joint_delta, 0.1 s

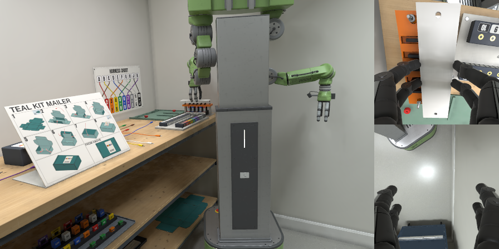R joints 98 -48 73 74 138 122 68, 40 -479 37, 0 0 -100, 89 -46 0, 126, tips 18 -74 147, 18 74 147, -18 74 147, -18 -74 147. L joints 10 -38 79 71 58 -145 29, 406 253 121, 0 -1 -100, -94 33 -1, 50, tips 18 33 146, 18 -33 146, -18 -33 146, -18 33 146. Torso joints 805. Base. Camera -1508 200 370, 97 6 -22, 5 -100 -5

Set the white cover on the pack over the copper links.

L496514500485500500505485t500484497i500524494m500523494r500477494 B500500500
